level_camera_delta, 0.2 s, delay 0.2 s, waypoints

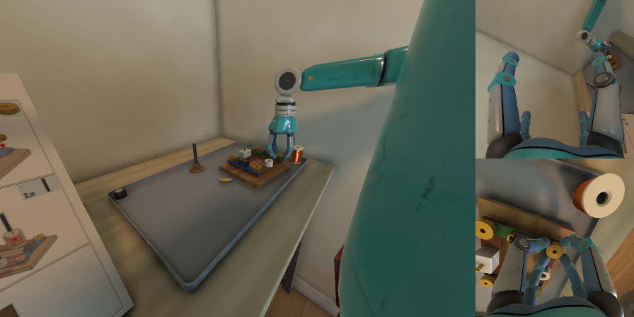R 137 198 477, 0 100 0, 36 0 -93, 26, tips 0 -19 123, 20 0 123, 0 20 123, -20 0 123. L -193 -174 86, 38 7 92, 88 29 -38, 126, tips 0 73 123, 73 0 123, 0 -73 123, -73 0 123. Base. Head -51 24. Camera 251, 0 41 91, 100 0 0

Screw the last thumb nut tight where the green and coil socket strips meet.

R500506499500501500480t500516493i477500488m500478489r523500488 L499500500 B500500500 E501500
